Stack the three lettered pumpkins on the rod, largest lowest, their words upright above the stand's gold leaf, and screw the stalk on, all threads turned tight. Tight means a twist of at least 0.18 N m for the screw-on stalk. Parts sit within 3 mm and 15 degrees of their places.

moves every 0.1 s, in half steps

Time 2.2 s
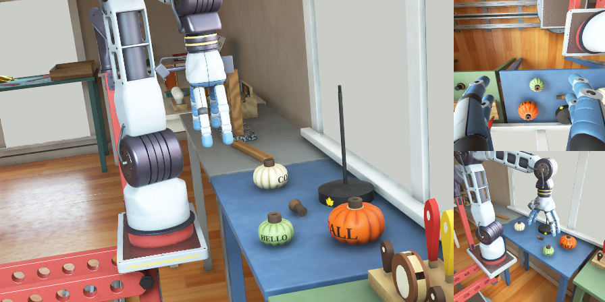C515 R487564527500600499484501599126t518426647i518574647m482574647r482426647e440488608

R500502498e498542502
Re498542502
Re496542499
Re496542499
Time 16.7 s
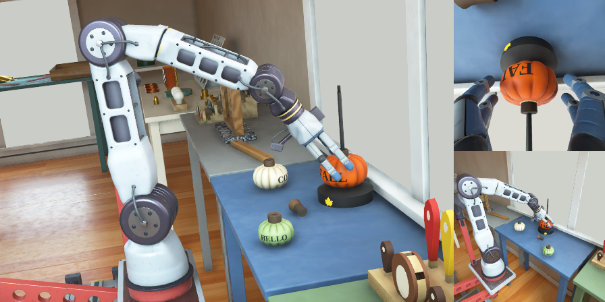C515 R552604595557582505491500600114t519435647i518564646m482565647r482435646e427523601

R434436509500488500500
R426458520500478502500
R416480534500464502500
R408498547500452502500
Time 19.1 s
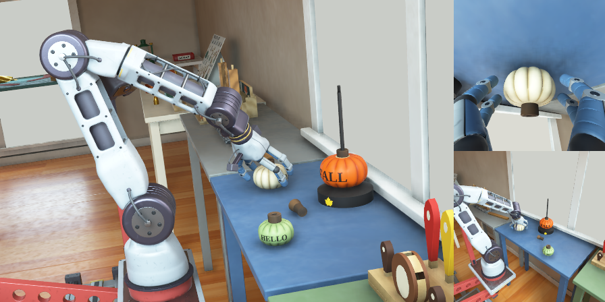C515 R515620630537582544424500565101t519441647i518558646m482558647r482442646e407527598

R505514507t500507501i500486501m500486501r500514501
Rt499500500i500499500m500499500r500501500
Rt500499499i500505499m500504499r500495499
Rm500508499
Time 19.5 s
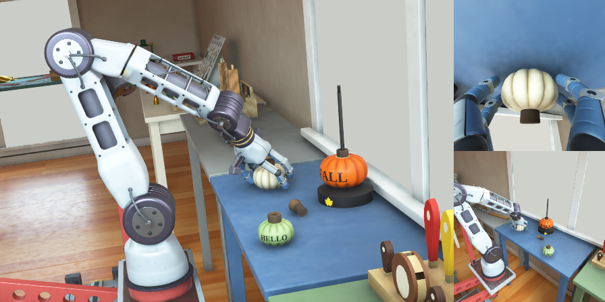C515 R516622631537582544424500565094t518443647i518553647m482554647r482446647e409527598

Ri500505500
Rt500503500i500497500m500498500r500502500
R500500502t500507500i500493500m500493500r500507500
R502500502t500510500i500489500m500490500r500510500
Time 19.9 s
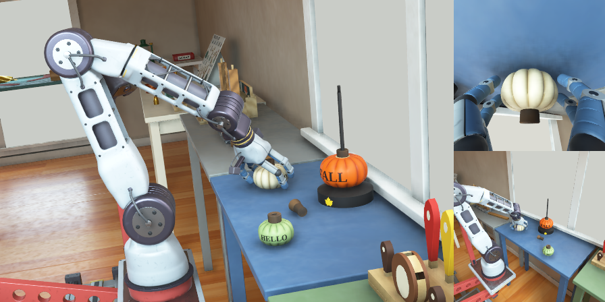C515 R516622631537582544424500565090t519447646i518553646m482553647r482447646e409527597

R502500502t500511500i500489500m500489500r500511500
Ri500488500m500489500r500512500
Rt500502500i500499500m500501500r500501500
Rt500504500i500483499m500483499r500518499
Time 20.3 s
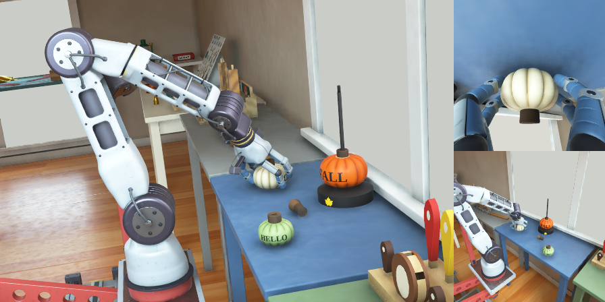C515 R516622631537582544424500565079t519453646i518548646m482549647r482451646e409527597

Rt500517499i500466495m500466495r500535495
R500496500t500527496i500453488m500453488r500548488
R500492500t500528496i500456488m500456489r500549488
R500486500
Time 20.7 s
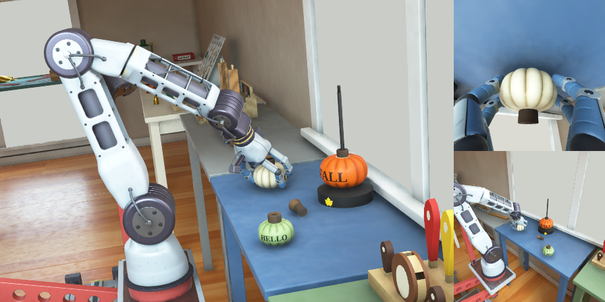C515 R516621631537582544424500565074t520454647i518544647m482544646r482452646e409527597

R500474500t499527496m500458489
R500456500500502500500
R505430497500506500500
R509410493500512500500
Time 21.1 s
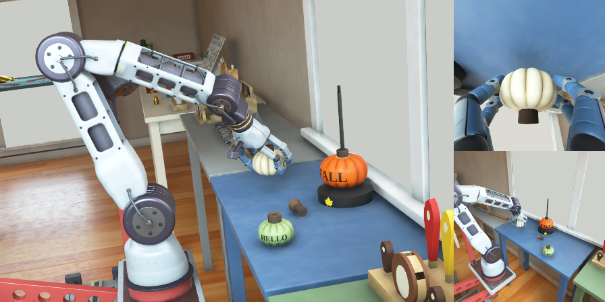C515 R516610631539582542426500567073t520454647i518544647m482544646r482452646e404528597

R516404488500524502500
R523408483498534502500
R529416478498542502500
R534422473498548502500
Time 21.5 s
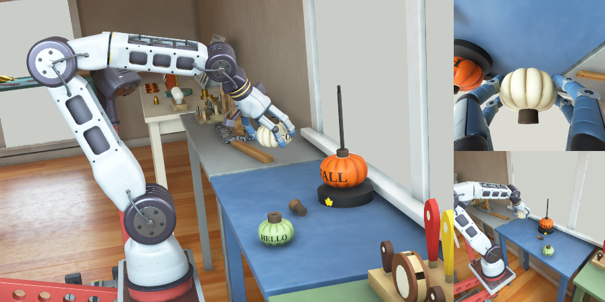C515 R521591626547583530445500584073t520454647i518544647m482544646r482452646e399530594

R537428471499550504500
R537430471500552502500
R539430469500556502500
R541428468500560500500
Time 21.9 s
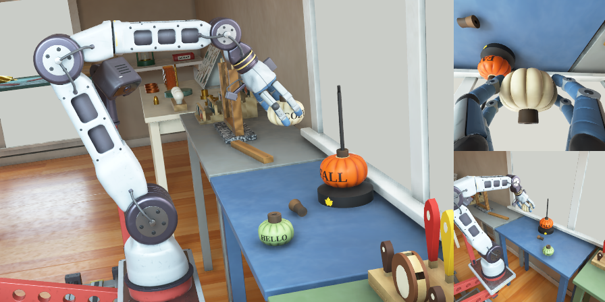C515 R529576619553584510481500598073t520454647i518544647m482544646r482452646e403529592

R545428466500564500500
R550426465498566500500
R552430463498568500500
R554432463498568498500
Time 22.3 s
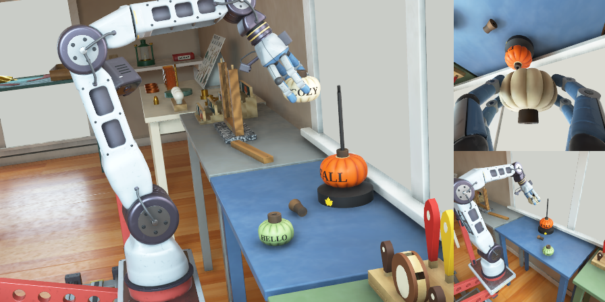C515 R539561610552584484529500596073t520454647i518544647m482544646r482452646e416525593

R556436462498568498500
R558442462498568498500
R558450462499566496500
R556460462497564495500
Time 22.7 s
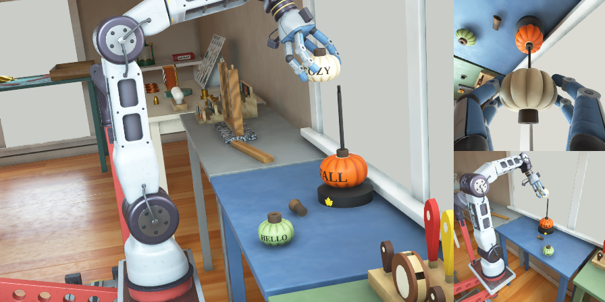C515 R549550603542583463566500575073t520454647i518544647m482544646r482452646e436522599

R549476467496554497500
R538494475496540499500
R525510483498526498500
R513522492498514498500
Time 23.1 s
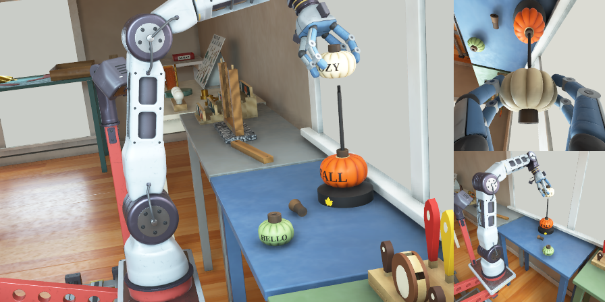C515 R557549596529582451587500550073t520454647i518544647m482544646r482452646e452523603

R505518497498506500500i501457488m501457489r501549488
Ri501457488m501457489r501549488
Ri501457488m501457489r501549488
Ri501457488m501457489r501549488
R500500500i501457488m501457489r501549488
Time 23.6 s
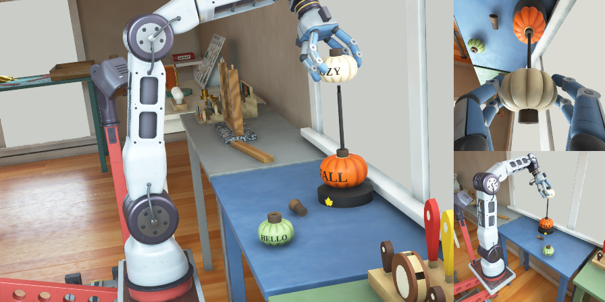C515 R558551596528582450587500549073t520454647i518544647m482544646r482452646e452523603

R502504498502500500500i501457488m502457489r501549488
R503508496502502500500i502457488m502457489r502549488
R502510498i502457488m502457489r502549488
R502510500i502457488m502457489r502549488
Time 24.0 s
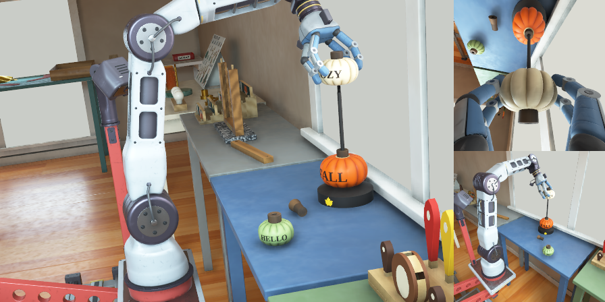C515 R558552596527582450588500548073t520454647i518544647m482544646r482452646e453523603

R500510500i502457488m502457489r502549488
R500512500i502457488m502457489r502549488
R498512500i502457488m502457489r502549488
R500510500i502457488m502457489r502549488
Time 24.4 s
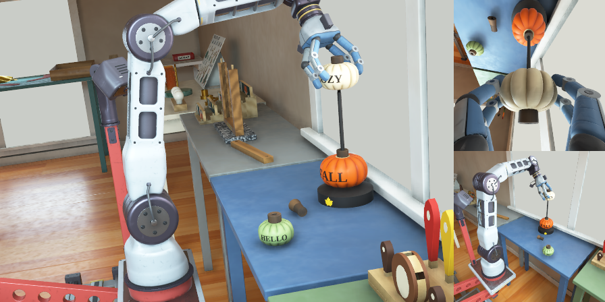C515 R558555596527582450588500548073t520454647i518544647m482544646r482452646e452523603

Ri502457488m502457489r502549488
R500502500t498527496i502457488m502457489r502549488
Ri502457488m502457489r502549488
Ri502457488m502457489r502549488
R500500502i502457488m502457489r502548488
R500514502i502457488m502457489r502548488
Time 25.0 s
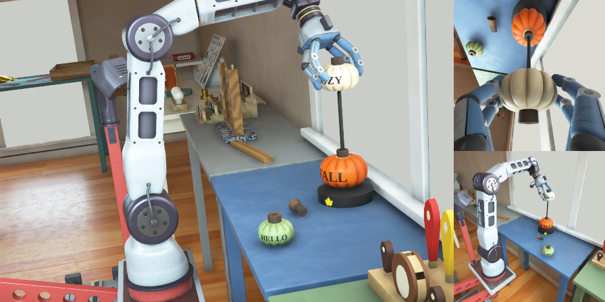C515 R558555596527582450588500548074t519454647i518544647m482544646r482452646e452523603

R500530500i502457488m502457489r502548488
R498556500i502457488m502457489r502548488
R498576500502500500500i502457488m502457489r502548488
R498594500i502457488m502457489r502548488
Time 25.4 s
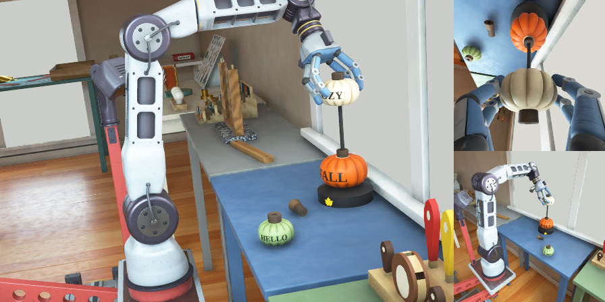C515 R558566596527582450588500548074t519454647i518544647m482545646r482452646e450523603

R498600500i502457488m502457489r502548488
R498594500i502457488m502457489r502548488
R498582500i502457488m502457489r502549488
R498562500i502457488m502457489r502549488
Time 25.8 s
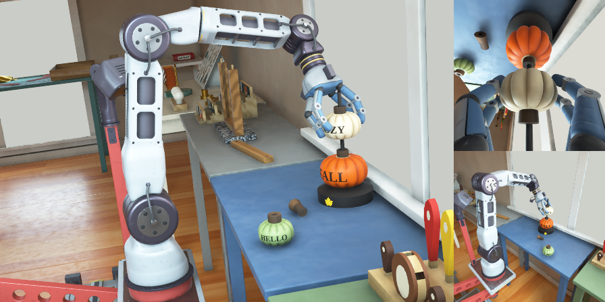C515 R558586596527582450588500548074t519454647i518544647m482545646r482452646e451523603

R498542500i502457488m502457489r502548488
R498520500i502457488m502457489r502548488
Ri502457488m502457489r502548488
Ri502457488m502457489r502548488
Ri502457488m502457489r502548488
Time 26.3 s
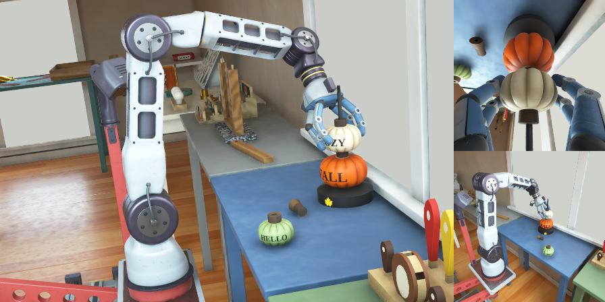C515 R558591596527582451588500548074t519454647i518544647m482545646r482452646e451523603

R500502500t499521498i502465492m502465493r502539493
R500500500t500508500i501486499m501486499r501516500
Rt500499500i500500501m500500501r500500501
Ri500501500m500501500r500499500
R500500500
Rt499500500i500500499m500500499
Rt500498500i500501500m500501500r500499500
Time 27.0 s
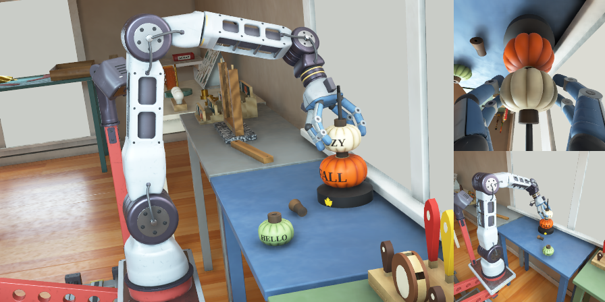C515 R558591596527583451588500548079t519452647i518547646m482548646r482449646e451523603

Rt500494500i500507500m500506500r500495500
R500496502t500491500i500510500m500509500r500492500
R495486509t500494500i500508500m500507500r500494500
R489472519t499498500i500503500m500503500r500499500
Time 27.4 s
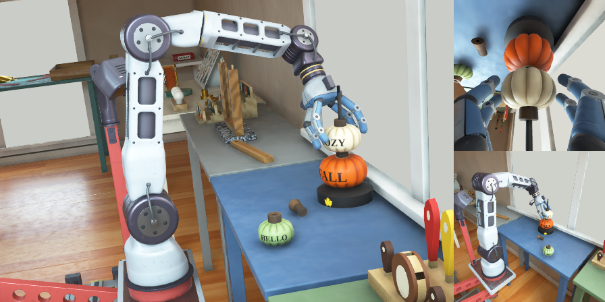C515 R557589597527583451588500548096t519444647i518556647m482555646r482443647e451523603

R482452528r500502500
R475438533t500501500
R468442524502500502500
R464458509504498503500
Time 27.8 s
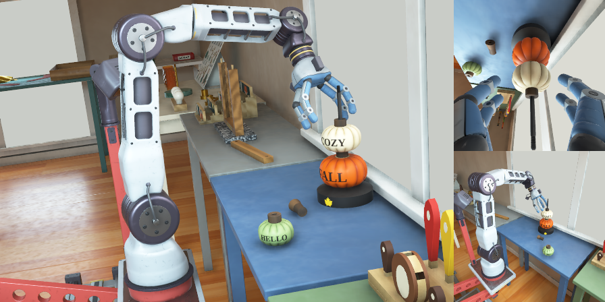C515 R552578603527583451587500548095t519445647i518556647m482555646r482444647e447523602

R456478485507496505500
R447494464509496505500
R436512438513494508500
R431524419515494510500
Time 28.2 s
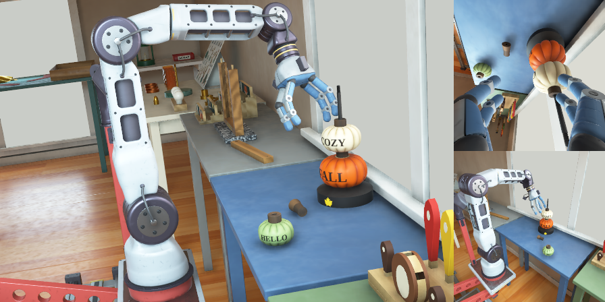C515 R540578594525588459585500552094t519445647i518556647m482555646r482444647e434522598

R431532407517494510500
R437538404517496510500
R441538403515498510500
R447540405513498510500
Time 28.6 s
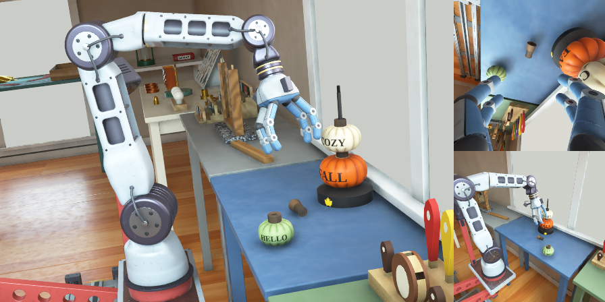C515 R526586574520594470584500555094t519445647i518556647m482555646r482444647e421524601

R451542406513498510500
R455546405513498510500
R455550403513498510500
R457554405513498510500
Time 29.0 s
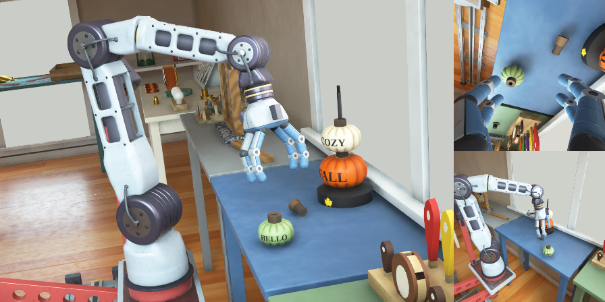C515 R516596554514597481583500556094t519445647i518556647m482555646r482444647e422524607

R465560418511500508500
R475562434507500507500
R488556458
R497544479
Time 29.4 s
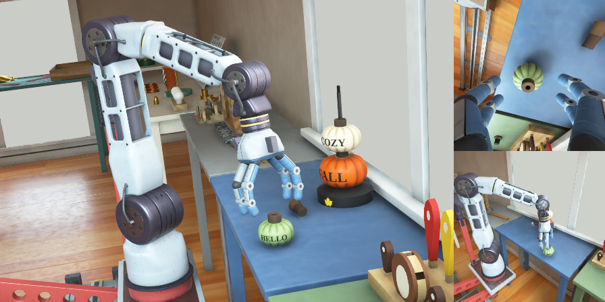C515 R512608542510598486583500556094t519445647i518556647m482555646r482444647e431523605

R499524494500500500500
R500508498
hold
hold
R502512498t500501500i500499500m500498500r500502500
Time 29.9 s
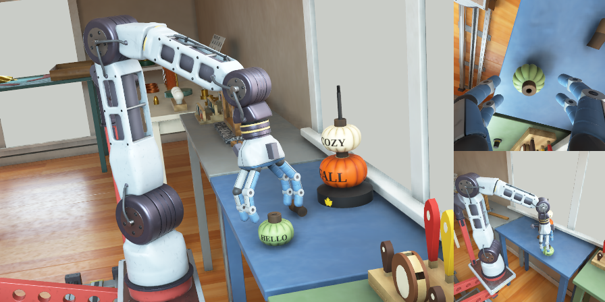C515 R512610542510598486582500557094t519445647i518556647m482555646r482444647e432523605

R503526496t500504500i500496500m500495500r500505500
R503538494i500495500
R503540492t500502500m500495500r500505500
R503538494t500512500i500482500m500481500r500519500
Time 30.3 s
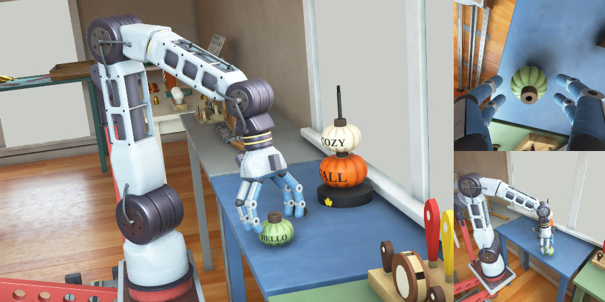C515 R512616541510598486582500557087t519448647i518552647m482551646r482449646e435522602

R503532496t499500500i500499500m500499500r500501500
R503520496t500503500i500494500m500495500r500505500
R502512498t500495500i500508500m500509500r500491500
R500506500
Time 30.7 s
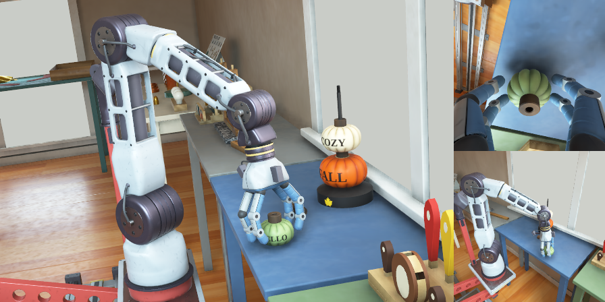C515 R513622540510598486582500557077t518452647i518545647m482544647r482456647e438522601

hold
R500500500
hold
Rt500504500i500499500m500499500r500501500
Rt500507500i500496500m500495500r500505500
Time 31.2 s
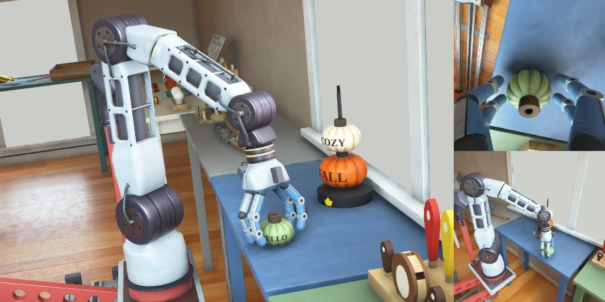C515 R513623540510598486582500557084t518450647i518550647m482550647r482450647e438522601

R502498498t500510500i500492500m500492500r500508500
Rt500509500i500490500m500489500r500511500
Rt500507500i500489500m500488500r500511500
Rt500505500i500489500m500488500r500512500
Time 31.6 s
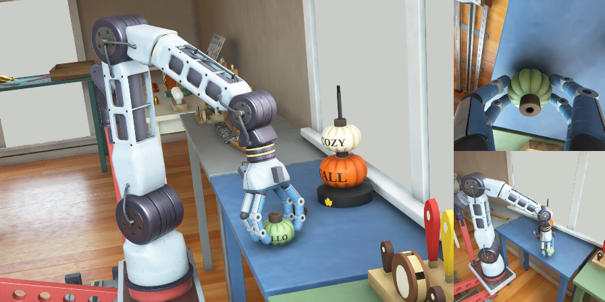C515 R513622540510598486582500557062t518461647i518539647m482538647r482462647e438522600

Ri500488500m500493500r500512500
Rt500505499i500493499m500493499r500507499
R500498500t500518496i500477494m500476494r500524494
R500494500t500529491i500462486m500461486r500539485
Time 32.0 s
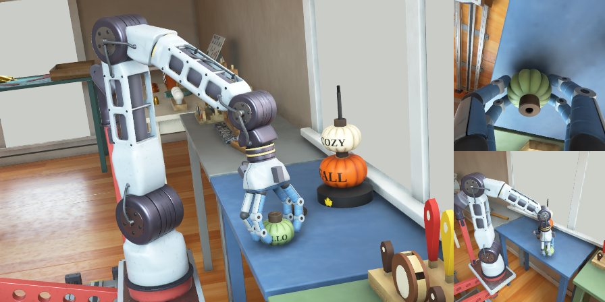C515 R513622540510598486582500557058t519463647i518537647m482536647r482464647e438522601

R500486500t500532490i500457483m500457483r500543483
R500474500
R502458500t499530491
R503434505
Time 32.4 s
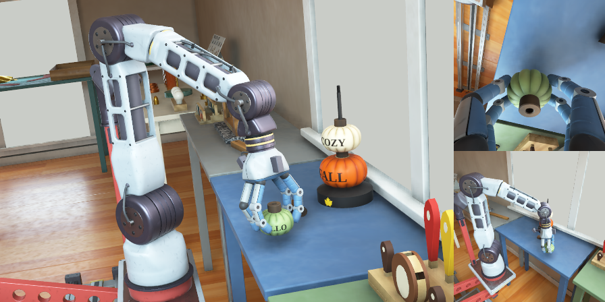C515 R513615540510598486583500557056t519464646i518536646m482535646r482465646e436522602

R508414511500502500500
R521402523500508500500
R535400537500512500500
R545402551500514502500
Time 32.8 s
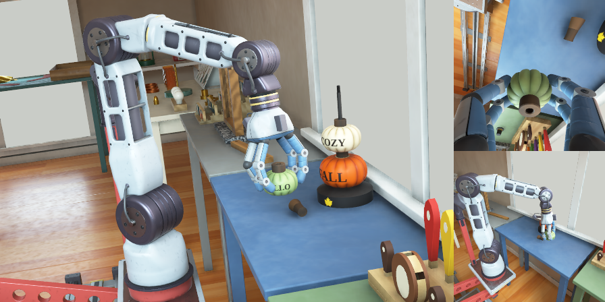C515 R519595546509598485586500551056t519464646i518536646m482535646r482465646e432523604

R550408560500516502500
R553412566502516500500
R555414569502518500500
R559416569500518500500
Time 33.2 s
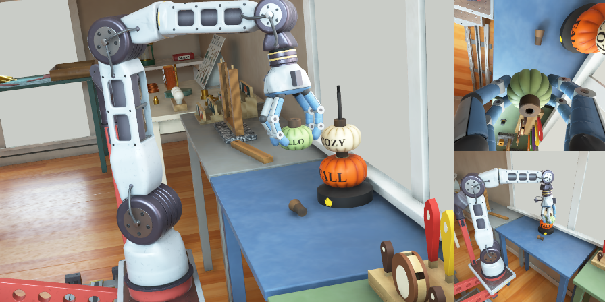C515 R530576560506598484592501540056t519464646i518536646m482535646r482465646e436522601

R561420569500518500500
R558420571502518500500
R560422573502518500500
R562426576500518498500
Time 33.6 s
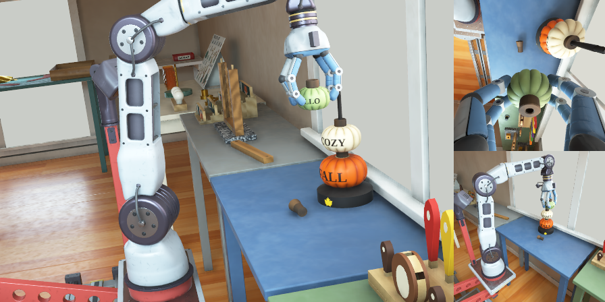C515 R542559575504598483596501527056t519464646i518536646m482535646r482465646e447523598

R562432578500520498500
R560442575500518500500
R556454571500516500500
R544474557500514500500
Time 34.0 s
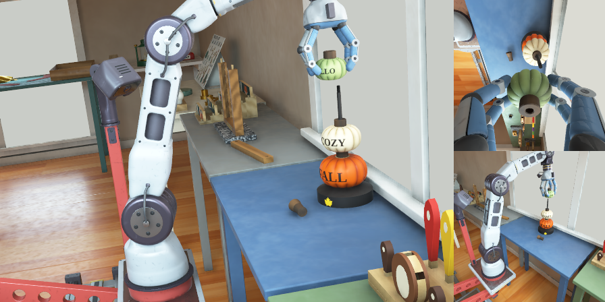C515 R554548590503598482599500515056t519464646i518536646m482535646r482465646e465526600

R532494543500510500500
R520514527500506500500
R512522514
R503518505
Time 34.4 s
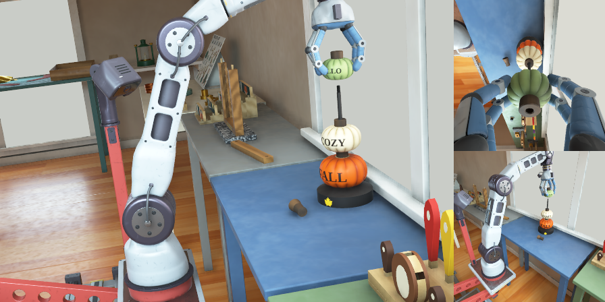C515 R558551595502598482599500511056t519464646i518536646m482535646r482465646e471527601

R500508500502500500500
R500500500
hold
R500500500
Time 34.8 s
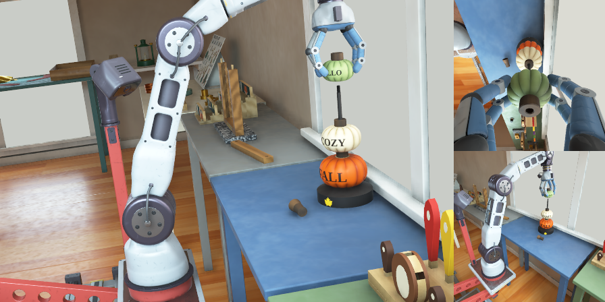C515 R558551595502599483599500511056t519464646i518536646m482535646r482465646e471527601

R498504498
R498508498498498498500
R498512498
R498512500
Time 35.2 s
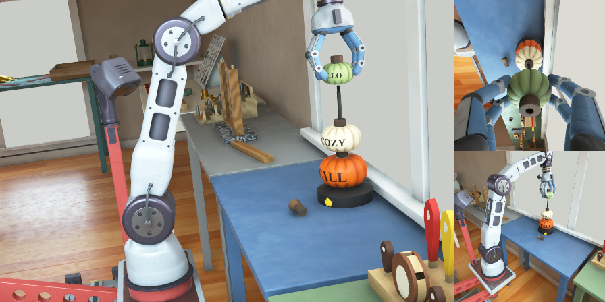C515 R558553595503598482599499512056t519464646i518536646m482535646r482465646e469527601

R500510500
R500508500
R500510500
R500512500
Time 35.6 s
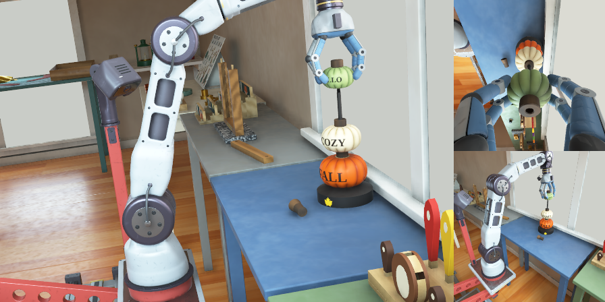C515 R558555595503598482599499512056t519464646i518536646m482535646r482465646e468526601

R500510500
hold
hold
hold
R500518500
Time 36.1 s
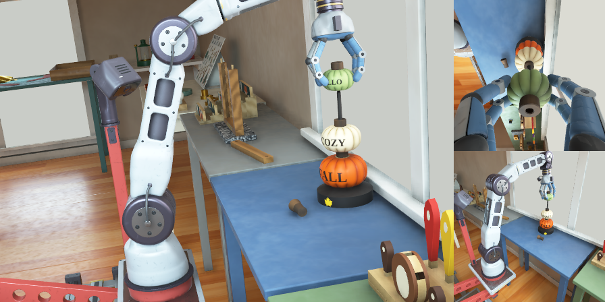C515 R558556595503598482599499512056t519464646i518536646m482535646r482465646e467526601

R500538500t499529491i501458484m501458484r501542483
R500560500i501458484m501458484r501542483
R498570500i501458484m501458484r501542483
R498564500i501458484m501458484r501542484
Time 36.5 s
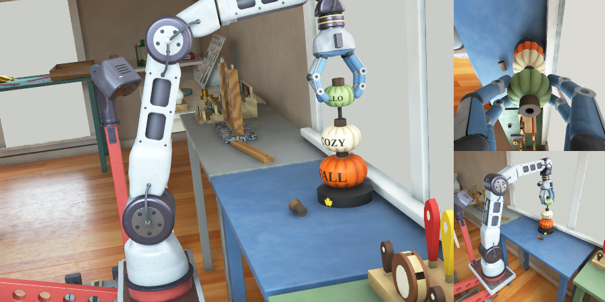C515 R558567595503598482599499512056t519464646i518536646m482535646r482465646e464525601

R498546500i501458484m501458484r501542484
R500524500i501458484m501458484r501542484
Ri501458484m501458484r501542484
Ri501458484m501458484r501542484
Ri501458483m501458484r501542483
Rt499522495i501467490m501467490r501533490
Rt500508499i500488498m500488498r500512498
R500498500t500499500i500500501m500500501r500500501
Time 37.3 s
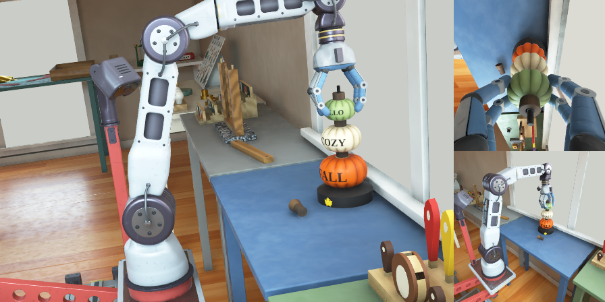C515 R558573595503598482599499512057t519464646i518537647m482536646r482465646e463525601

Ri500501500m500501500r500499500
hold
Rt500499500r500500499
Rt500498500i500502500m500502500r500498500
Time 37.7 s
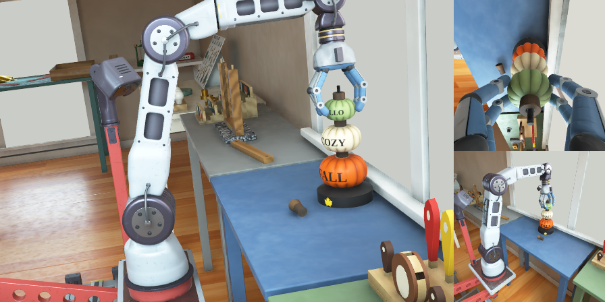C515 R558573595503598482599499512061t519462646i518539647m482538647r482463647e463525601

Rt500493500i500506500m500506500r500493500
R500494502t499489500i500510500m500511500r500488500
R499480504t499492500m500509500r500491500
R499460506i500504500m500505500
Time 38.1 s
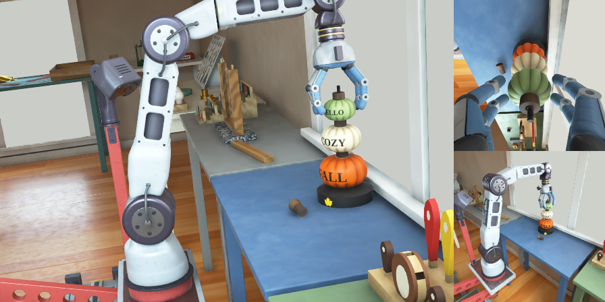C515 R558572595503598482599499512079t519452646i518547647m482547647r482453647e463525601

R497436508r500499500
R495426505
R493438495502500502500t500501500
R489462480504500503500
